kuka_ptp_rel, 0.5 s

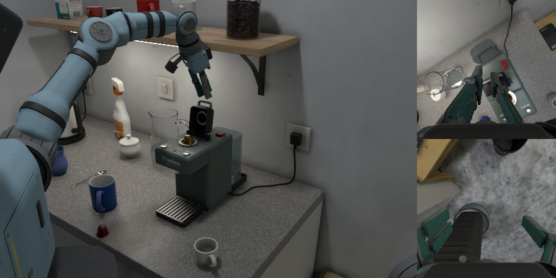R joints 69 0 46 0 -115 0, 553 -212 149, 0 0 -100, 0 -100 0, 120. L joints -30 135 50 134 -67 -11, 441 612 359, 30 29 -91, 29 -94 -20, 15. Torso joints 422. Camera 274 -481 698, 14 90 -41, 99 -16 -1

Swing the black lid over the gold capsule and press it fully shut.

R: PTP_REL {A1 0.13, A2 0.04, A3 -0.38, A4 0.04, A5 0.23, A6 -0.03}
L: PTP_REL {A1 -3.93, A2 -1.37, A3 -0.61, A4 0.47, A5 6.16, A6 0.18}
